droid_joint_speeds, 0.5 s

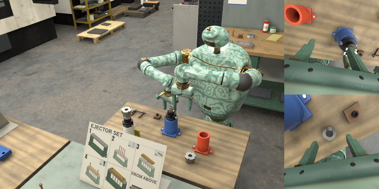R joints 101 33 -92 116 -125 108 51, 429 -105 74, 0 0 -100, -3 -100 0, 70. L joints 123 19 -95 83 -109 116 40, 525 70 230, 3 0 -100, 25 -97 1, 80. Torso joints 260. Base. Camera 1471 814 1035, -57 -64 -52, -72 69 -6

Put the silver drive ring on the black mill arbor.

[-0.04, -0.05, -0.05, -0.03, -0.03, -0.06, -0.10, 0.36, 0.03, 0.59, -0.21, 0.25, -0.01, -0.11, -0.95, 0.28, 0.000, 0.000, 0.000, 0.000]
